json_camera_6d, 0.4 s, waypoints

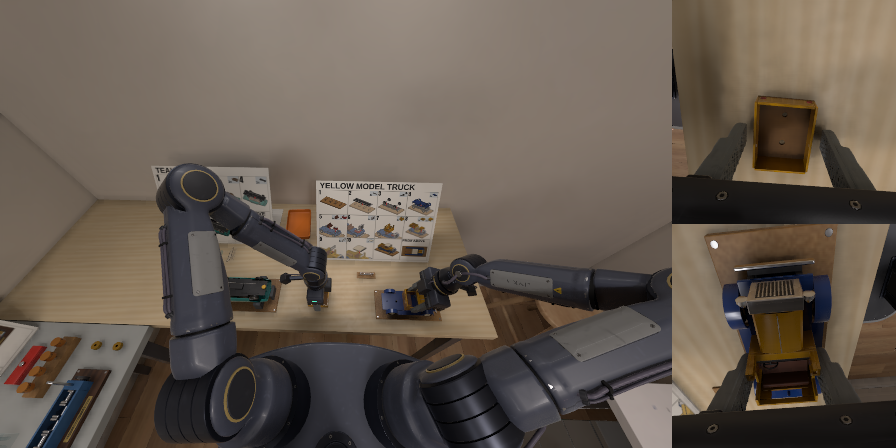R 246 240 738, -37 57 73, -4 78 -63, 53. L -58 242 776, 0 63 78, 4 -78 63, 68. Base. Camera 1581, 0 -63 -78
{"right": {"position": [0.246, 0.240, 0.738], "rotation": [0.928, 0.259, 0.267, -0.038, 0.780, -0.625], "gripper": 0.053}, "left": {"position": [-0.058, 0.242, 0.776], "rotation": [-0.999, -0.029, 0.024, 0.038, -0.778, 0.627], "gripper": 0.068}, "base": [0.000, 0.000, 0.000]}

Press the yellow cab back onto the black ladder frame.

{"right": {"position": [0.246, 0.239, 0.737], "rotation": [0.932, 0.251, 0.263, -0.034, 0.780, -0.625], "gripper": 0.072}, "left": {"position": [-0.058, 0.243, 0.776], "rotation": [-0.999, -0.029, 0.024, 0.038, -0.778, 0.628], "gripper": 0.028}, "base": [0.000, 0.000, 0.000]}
